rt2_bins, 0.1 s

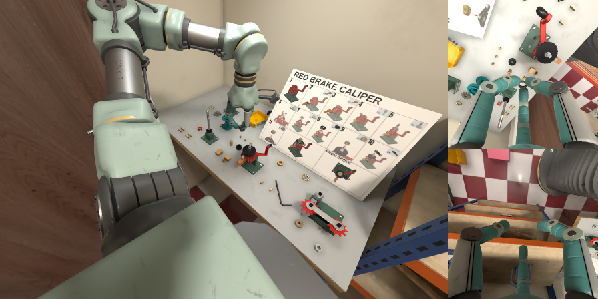R 328 -361 235, 0 0 -100, 26 96 0, 55, tips 0 -35 147, 30 18 147, -31 18 147. L 376 405 153, 0 1 -100, -34 -94 -1, 12, tips 0 13 146, 13 -7 146, -13 -7 146. Base. Head 55 46. Camera 70 66 504, 40 57 -72, 82 -57 0

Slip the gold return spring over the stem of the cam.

0 128 128 128 128 128 128 157 128 128 128 128 128 128 128 128 128 126 115 128 128 128 128 255 128 128 128 128 128 128 128 128 128 128 128 128 128 128
